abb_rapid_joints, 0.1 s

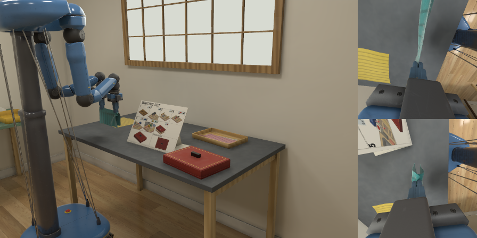R joints -22 0 112 0 -112 112, 401 -86 201, 0 0 -100, -100 1 0, 2. L joints -22 0 112 0 -112 -69, 401 89 202, 0 1 -100, -100 0 0, 2. Torso joints 840. Base. Camera -759 -1822 654, 69 68 -25, 69 -72 -2
T_ROB_R: MoveAbsJ [-22.0,0.0,111.7,0.0,-111.7,112.3], vmax, fine, tool0;
T_ROB_R: g_MoveTo 2.0;
T_ROB_L: MoveAbsJ [-21.8,0.2,111.7,-0.3,-112.2,-68.5], vmax, fine, tool0;
T_ROB_L: g_MoveTo 1.9;
Set_torso [839.7];
Set_base [0.0,0.0,0.0];

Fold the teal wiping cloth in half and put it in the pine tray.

T_ROB_R: MoveAbsJ [-22.0,-0.1,111.9,-0.1,-111.8,112.3], vmax, fine, tool0;
T_ROB_R: g_MoveTo 1.1;
T_ROB_L: MoveAbsJ [-21.9,0.1,111.8,-0.4,-112.3,-68.5], vmax, fine, tool0;
T_ROB_L: g_MoveTo 0.0;
Set_base [-9.6,-22.7,0.8];
